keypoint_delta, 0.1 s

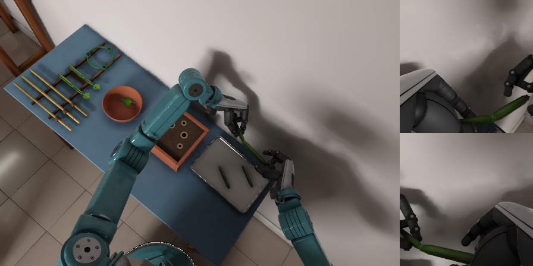R 295 816 230, -54 62 57, 73 0 69, 19, tips 16 23 124, 16 71 125, 7 44 74. L 232 814 315, 32 73 -60, -88 0 -47, 0, tips 16 -34 124, 16 -53 126, 7 -45 63. Base. Camera 1100, 12 93 35, 99 -13 0

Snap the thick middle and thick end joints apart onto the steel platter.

R479501521503501504497501497t499503500i500497500m500500500 L500500500t502485495i503515493m500500501 B500500500
